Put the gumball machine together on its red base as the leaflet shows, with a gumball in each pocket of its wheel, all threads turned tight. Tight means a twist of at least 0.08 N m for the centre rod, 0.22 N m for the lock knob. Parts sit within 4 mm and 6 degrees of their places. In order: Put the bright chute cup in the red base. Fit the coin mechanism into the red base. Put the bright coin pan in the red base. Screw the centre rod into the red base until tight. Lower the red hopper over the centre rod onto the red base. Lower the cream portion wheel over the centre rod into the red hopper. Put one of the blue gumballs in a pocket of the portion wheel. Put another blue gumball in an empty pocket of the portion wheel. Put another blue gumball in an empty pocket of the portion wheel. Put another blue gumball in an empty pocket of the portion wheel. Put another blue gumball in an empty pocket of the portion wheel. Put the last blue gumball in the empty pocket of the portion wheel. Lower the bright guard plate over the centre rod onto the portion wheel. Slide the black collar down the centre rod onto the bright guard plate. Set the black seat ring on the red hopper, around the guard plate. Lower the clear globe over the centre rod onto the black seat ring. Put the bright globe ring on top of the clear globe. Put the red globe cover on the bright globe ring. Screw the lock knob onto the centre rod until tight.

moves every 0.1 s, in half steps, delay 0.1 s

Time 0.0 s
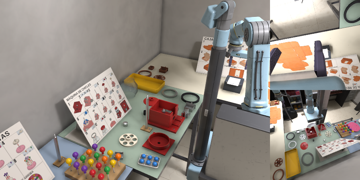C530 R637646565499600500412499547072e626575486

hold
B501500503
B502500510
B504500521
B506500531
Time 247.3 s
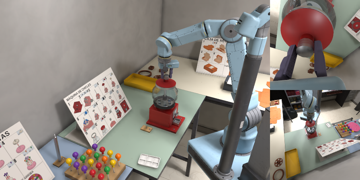C530 R542657548500600500404500472035e610579513

R509500487500398500500
R511500491500400500500
R514500495500402500500
R514500497500402500500
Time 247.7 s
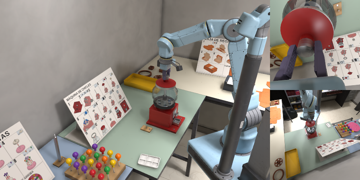C530 R544657545500600500452500412035e613578513

R514500499500400500500
R514500501500400500500
R512500505500400500500
R511500507502402500500
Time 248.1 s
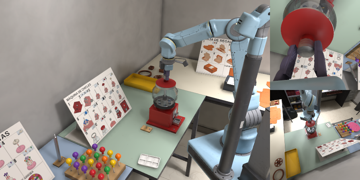C530 R547657545500600500526500403035e616577513

R511500509502400500500
R509500511500402500500e516504519
R507500513500400500500
R503500514500398500500
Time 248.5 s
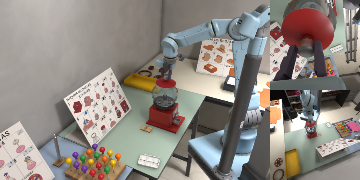C530 R549657547500600502586501448035e619578515

R499500512500406498465
R497500508500446500500
R498500504500484500500
R498500500500498500500
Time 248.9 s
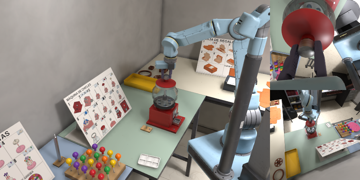C530 R549657549500600502600500508029e621579520

R498500500500510500500
R497500494500550500500
R497500490500588500500
R495500488500602500500
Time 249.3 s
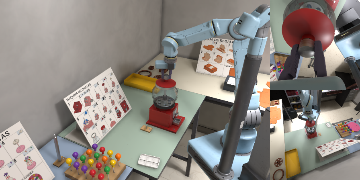C530 R549657548500600502600500494029e620579519

R493500491500602500500
R491500491500602502500
R489500493500602502500
R488500495500602500500
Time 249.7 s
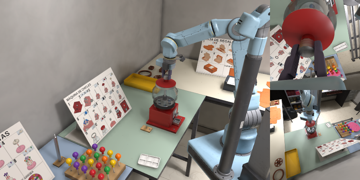C530 R548657546501600501568500427029e617578514

R486500497500600500500
R486500499500600502500
R486500501500600502500
R486500505500600500500
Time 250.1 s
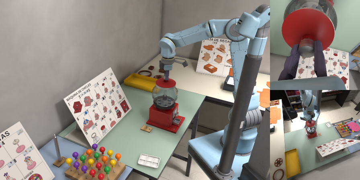C530 R546657545501600500498500400029e614578513

R487500507500602500500
R489500509500602500500
R491500511500602500500
R491500513500604500500e492502505
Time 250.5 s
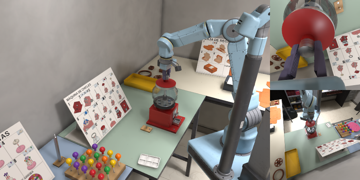C530 R543657546500600500429500429029e611578512

R493500513500604500500
R497500514500606500500
R499500514500606500500
R501500514500606500500
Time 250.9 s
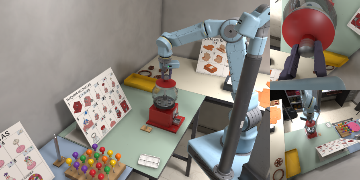C530 R542657549500600499400500501029e609579512

R505500514500604500500
R507500511502606500500
R509500509502606500500
R511500507500606502500
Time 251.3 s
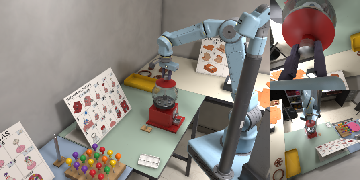C530 R543657551500600500431500572029e608578510

R510500505500604502500
R510500503500600500500
R512500501502600500500
R510500499502600500500
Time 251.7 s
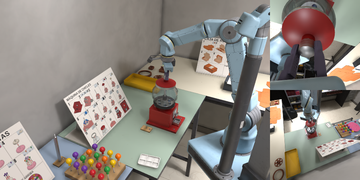C530 R546657552499600500503500600029e608578508

R510500497502592500500
R504500498502552500500
R500500500502518500500
hold
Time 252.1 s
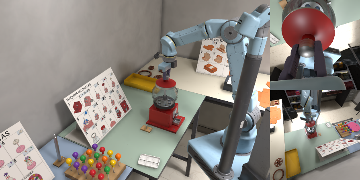C530 R548657552499600500560500580029e608577505

hold
R498500502502498500510
R498500502502498500507
R500500500500500500500
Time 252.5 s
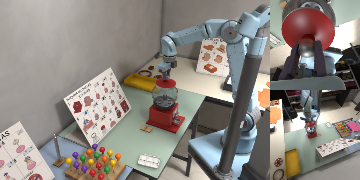C530 R548657552499600501561500579031e608577505

hold
R500500500500490500500
R494500505500452500500
R491500507500416500500
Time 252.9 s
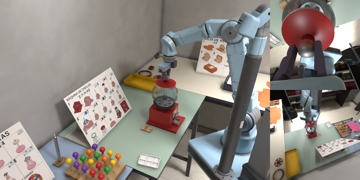C530 R548657552499600501559500581036e608577505

R489500507500402500500
R486500503500402500500
R486502499500400500500e502504520
R486502495500398500500
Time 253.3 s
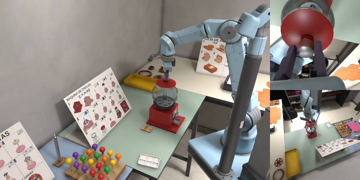C530 R545657553499600500493500600036e608578508

R487500493500394500500
R489500489500396500500
R491500489500396500500
R493500489500396500500
